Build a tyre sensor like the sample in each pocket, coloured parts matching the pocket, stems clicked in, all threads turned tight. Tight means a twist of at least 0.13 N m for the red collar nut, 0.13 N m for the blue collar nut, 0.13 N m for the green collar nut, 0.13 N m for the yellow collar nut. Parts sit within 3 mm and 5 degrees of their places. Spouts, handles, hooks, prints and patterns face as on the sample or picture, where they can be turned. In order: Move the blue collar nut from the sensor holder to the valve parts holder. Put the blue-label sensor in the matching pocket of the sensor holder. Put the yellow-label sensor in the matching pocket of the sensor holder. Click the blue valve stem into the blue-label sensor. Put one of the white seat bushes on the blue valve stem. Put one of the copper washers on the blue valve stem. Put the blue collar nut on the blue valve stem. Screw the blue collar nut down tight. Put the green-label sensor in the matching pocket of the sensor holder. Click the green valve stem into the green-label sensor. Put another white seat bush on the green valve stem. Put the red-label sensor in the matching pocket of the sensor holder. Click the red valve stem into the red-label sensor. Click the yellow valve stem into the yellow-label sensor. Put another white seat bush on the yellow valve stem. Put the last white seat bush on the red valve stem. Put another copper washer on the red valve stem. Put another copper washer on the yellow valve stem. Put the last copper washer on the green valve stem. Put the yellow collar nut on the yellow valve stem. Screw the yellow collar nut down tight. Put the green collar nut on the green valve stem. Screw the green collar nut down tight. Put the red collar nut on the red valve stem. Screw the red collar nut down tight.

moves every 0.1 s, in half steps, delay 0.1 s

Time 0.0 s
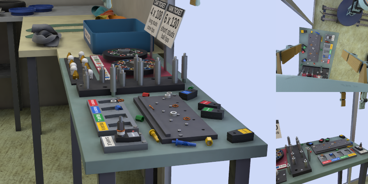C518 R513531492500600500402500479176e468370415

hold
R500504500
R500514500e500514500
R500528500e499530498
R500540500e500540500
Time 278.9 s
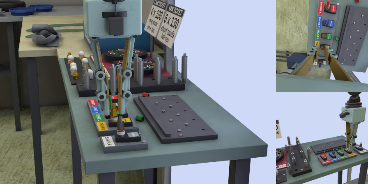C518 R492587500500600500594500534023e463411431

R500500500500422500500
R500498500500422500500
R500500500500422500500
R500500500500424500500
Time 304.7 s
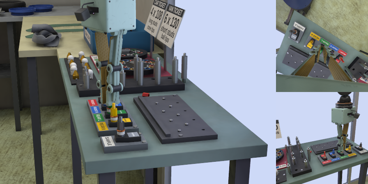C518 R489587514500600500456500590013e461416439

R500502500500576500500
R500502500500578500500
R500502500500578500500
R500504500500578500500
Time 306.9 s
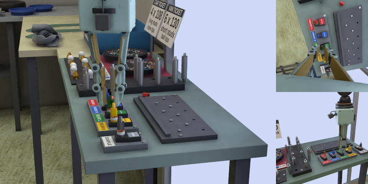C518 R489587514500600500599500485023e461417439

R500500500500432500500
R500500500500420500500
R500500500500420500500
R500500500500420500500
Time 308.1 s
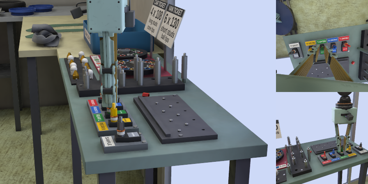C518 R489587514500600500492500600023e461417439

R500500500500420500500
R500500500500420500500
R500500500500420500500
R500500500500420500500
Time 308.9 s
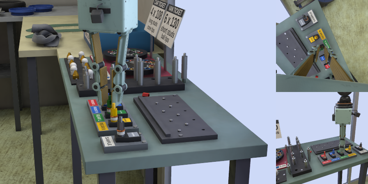C518 R489587514500600500403500525023e461416438

R500500500500422500500
R500500500500422500500
R500498500500420500500
R500500500500420500500
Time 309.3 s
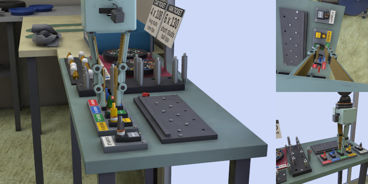C518 R489587514500600500404500472023e461416439

R500500500500420500500
R500500500500422500500
R500500500500422500500
R500500500500420500500
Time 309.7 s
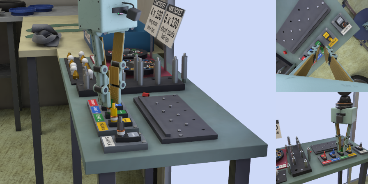C518 R489587514500600500444500417023e461416438

R500500500500420500500
R500500500500420500500
R500500500500420500500
R500500500500422500500
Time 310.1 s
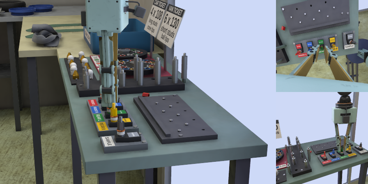C518 R489587514500600500503500400023e461416439

R500498500500426500487
R500500500500452500500
R500500500500480500500
hold
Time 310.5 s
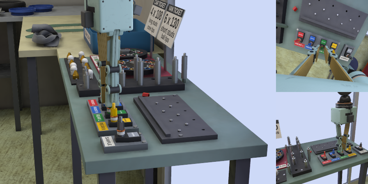C518 R489587514500600500539500408018e461416438

hold
hold
hold
R500500500500534500500
R500500500500568500500
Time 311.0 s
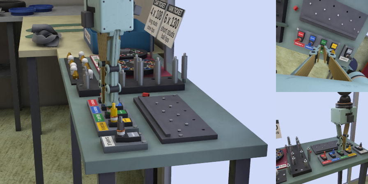C518 R489587514500600500530500405013e461416438

R500500500500580500500
R500500500500580500500
R500500500500580500500
R500500500500578500500
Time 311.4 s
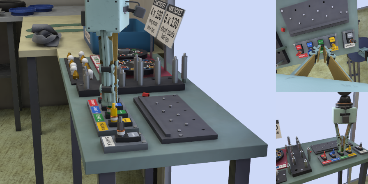C518 R489587514500600500469500405013e461416438

R500500500500578500500
R500500500500580500500
R500500500500580500500
R500500500500580500500
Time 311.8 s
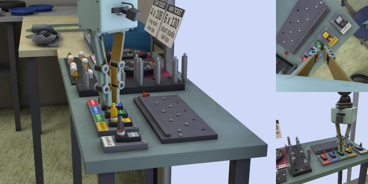C518 R489587514500600500420500440013e461416438

R500500500500580500500
R500500500500580500500
R500500500499578498500
R500500500500578500500
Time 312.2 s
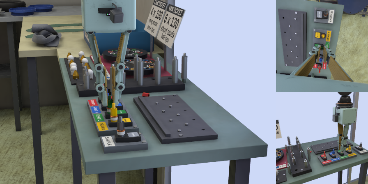C518 R489587514500600500400500498013e461416438

R500500500500580500500
R502500499500580500500
R500502500500580500500
R500500500500580500500
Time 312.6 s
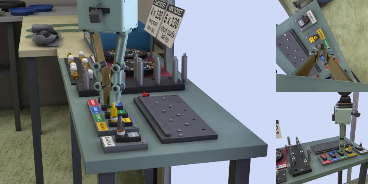C518 R489587514500600500413500550013e461416438

R500500500500578500500
R500500500500578500500
R500500500500580500500
R500500500500580500500
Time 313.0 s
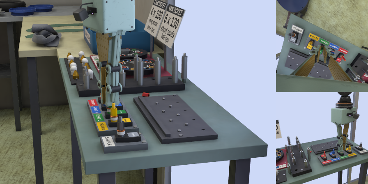C518 R489587514501600500465500594013e461416438

R500502500500580500500
R500502500500580500500
R500502500500578500500
R500502500500578500500
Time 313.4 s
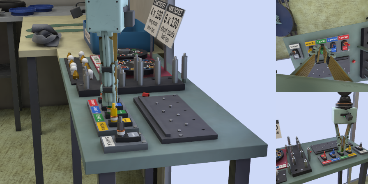C518 R489587514501600500519500598013e461416439

R500502500501580502500
R500502500501580502500
R500502500500580500500
R500502500500580500500
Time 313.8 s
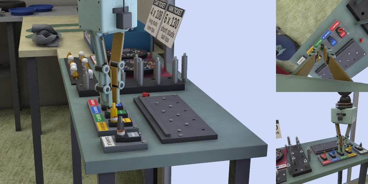C518 R489587514500600500577500564013e461416439

R500502500500580500500
R500502500500578500500
R500502500500578500500
R500502500500574500510
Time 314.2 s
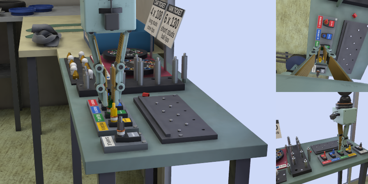C518 R489587514501600500600499507013e461416439

R500502500500548500500
R500502500500520500500
R500500500500506500500
hold
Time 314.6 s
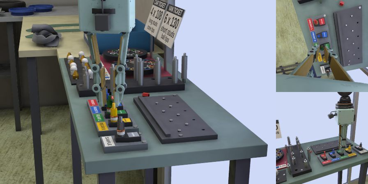C518 R489587514501600500599499484023e461417439

hold
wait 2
R500500500500466500500
R500500500500430500500
R500498500500420500500
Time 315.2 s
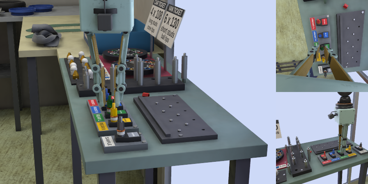C518 R489587514501600500600499502023e461417439

R500498500498420501500
R500500500498420501500
R500502500500420500500
R500500500500420500500
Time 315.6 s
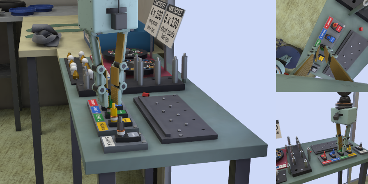C518 R489587514500600500575500566023e461417439

R500500500500422500500
R500500500500422500500
R500500500500420500500
R500500500500420500500
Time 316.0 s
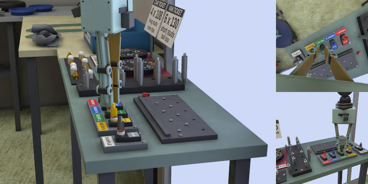C518 R489587514500600500523500597023e461417439

R500500500500420500500
R500498500500422500500
R500500500500422500500
R500500500500420500500
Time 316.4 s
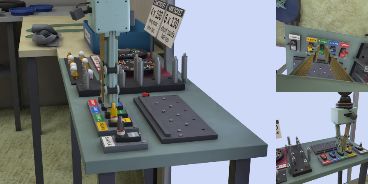C518 R489587514500600500463500593023e461416438

R500500500500420500500
R500500500500420500500
R500500500500420500500
R500500500499422498500
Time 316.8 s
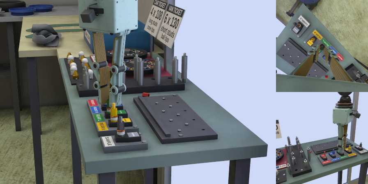C518 R489587514500600500415500553023e461416438

R500500500499422498500
R500500500500420500500
R500498500500420500500
R500498500500420500500
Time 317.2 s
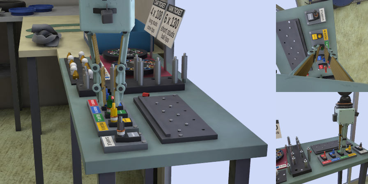C518 R489587514500600500400500494023e461416438

R500500500500422500500
R502500499500422500500
R500500500500420500500
R500500500500420500500
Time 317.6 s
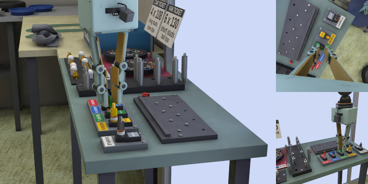C518 R489587514500600500417500444023e461416438

R500500500499422498500
R500500500499422498500
R498500501500420500500
R500500500500420500500
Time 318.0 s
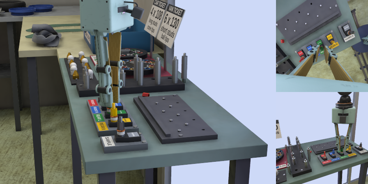C518 R489587514500600500472500404023e461416438

R500500500500420500500
R500500500500420500500
R500500500500426500487
R500500500500452500500
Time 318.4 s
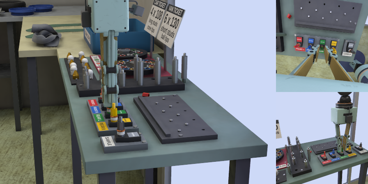C518 R489587514500600500532500405022e461416438

R500500500500480500500
hold
hold
R500500500500502500497
R500500500500500500497
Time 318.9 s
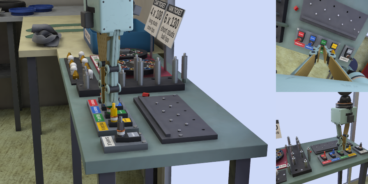C518 R489587514500600500540500408013e461416438

R500500500500500500497
R500500500500500500506
hold
R500500500500506500500
R500500500500536500500
R500500500500566500500
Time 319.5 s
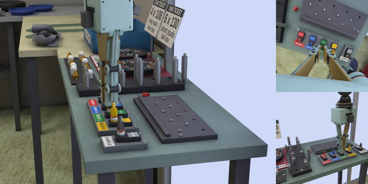C518 R489587514500600500538500408013e461416438

R500500500500576500500
R500500500500578500500
R500500500500580500500
R500500500500580500500
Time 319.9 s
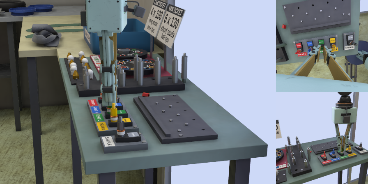C518 R489587514500600500477500403013e461416438

R500500500500580500500
R502500499500578500500
R502500499500578500500
R500500500500580500500
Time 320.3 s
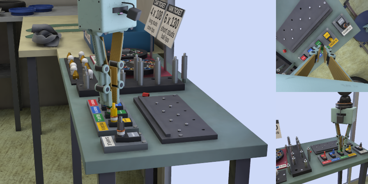C518 R489587514500600500430500429013e461416438

R500500500500580500500
R500500500500580500500
R500500500500580500500
R500500500500580500500
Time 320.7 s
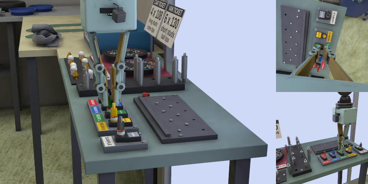C518 R489587514500600500400500490013e461416438

R500500500500580500500
R500500500500578500500
R500500500500578500500
R500500500500580500500
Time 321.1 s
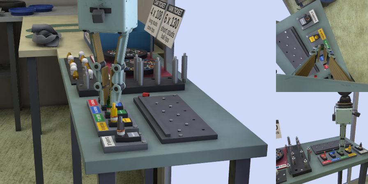C518 R489587514500600500413500550013e461416438

R500500500500580500500
R500500500500580500500
R500500500500578500500
R500500500500578500500
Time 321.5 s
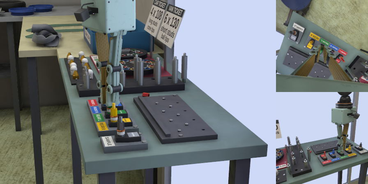C518 R489587514500600500458500591013e461416439

R500502500500580500500
R500502500500580500500
R500502500500580500500
R500502500500580500500
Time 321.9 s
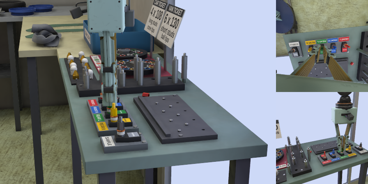C518 R489587514500600500519500598013e461417439

R500502500500580500500
R500502500500578500500
R500502500500578500500
R500502500500580500500
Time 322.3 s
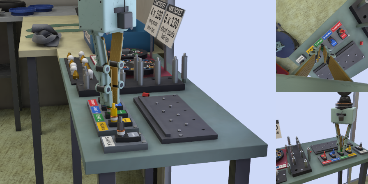C518 R489587514500600500572500569013e461417439

R500502500500580500500
R500502500500578500500
R500502500500578500500
R500502500500574500510
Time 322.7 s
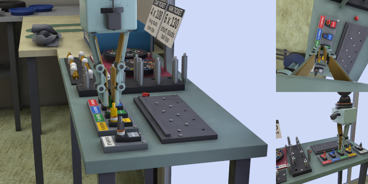C518 R489587514500600500599500515013e461417439

R500502500500550500500
R500502500500520500500
R500500500500504500500
hold
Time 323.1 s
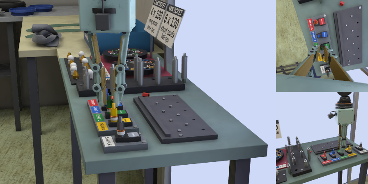C518 R489587514500600500599500484023e461417439

hold
hold
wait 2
R500500500500466500500
R500500500500432500500
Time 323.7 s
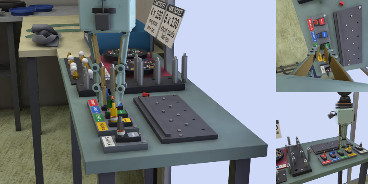C518 R489587514500600500599500488023e461417439

R500500500500420500500
R500500500500420500500
R500500500500420500500
R500500500500420500500
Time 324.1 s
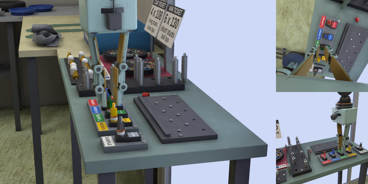C518 R489587514501600500592500540023e461417439

R500500500500420500500
R500500500500422500500
R500500500498422501500
R500500500498420501500
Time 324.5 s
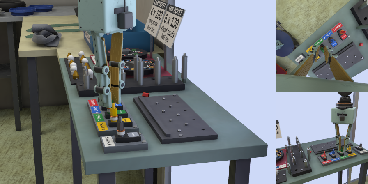C518 R489587514501600500552500586023e461416439

R500500500500420500500
R500500500500420500500
R500500500500420500500
R500500500500422500500
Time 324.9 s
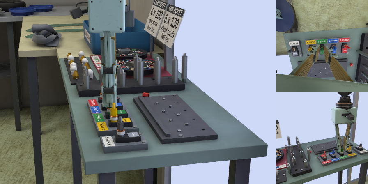C518 R489587514500600500484500599023e461417439

R500498500500422500500
R500500500500420500500
R500500500500420500500
R500500500500420500500
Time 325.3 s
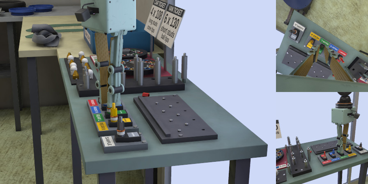C518 R489587514500600500430500571023e461416438

R500500500500422500500
R500500500500422500500
R500500500500420500500
R500500500500420500500
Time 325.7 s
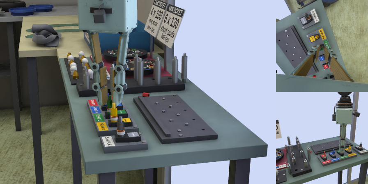C518 R489587514500600500402500518023e461416438

R500500500500420500500
R500500500500422500500
R500500500500422500500
R500500500499420498500
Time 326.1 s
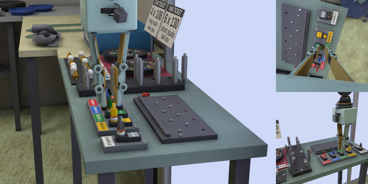C518 R489587514500600500409500458023e461416438

R500500500499420498500
R500500500500422500500
R500498500500422500500
R500498500500420500500
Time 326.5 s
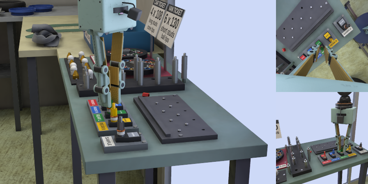C518 R489587514500600500444500417023e461417439

R500500500500420500500
R500500500500420500500
R500500500500420500500
R500500500500426500487
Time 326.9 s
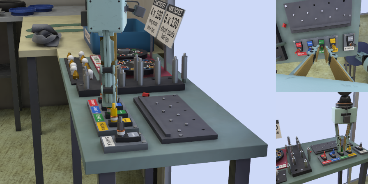C518 R489587514500600500511500401023e461416438

R500500500500452500500
R500500500500480500500
hold
hold
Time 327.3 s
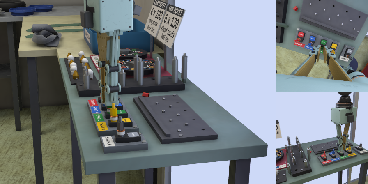C518 R489587514500600500541500409013e461416438

hold
hold
R500500500500534500500
R500500500500568500500
R500500500500580500500
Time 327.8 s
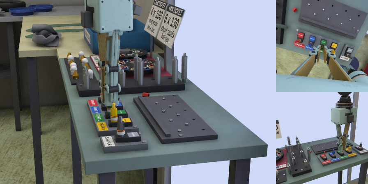C518 R489587514500600500523500403013e461416438

R500500500500580500500
R500500500500580500500
R500500500500580500500
R500500500500578500500
